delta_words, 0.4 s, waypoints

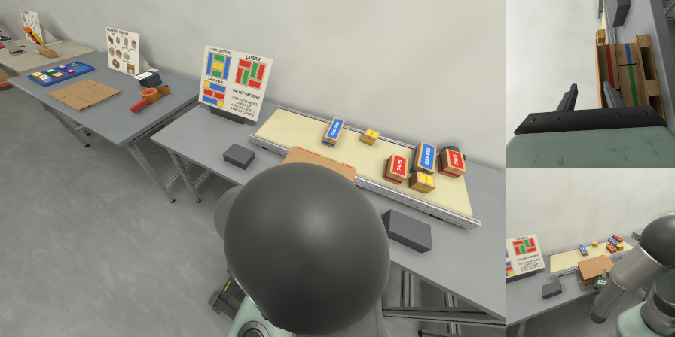R 161 451 257, 91 0 42, 0 100 0, 50. Base. Camera 550, 0 77 63, 100 0 0

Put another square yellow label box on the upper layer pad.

R right 9 up 9 away 17 tipnear 1 B500500500
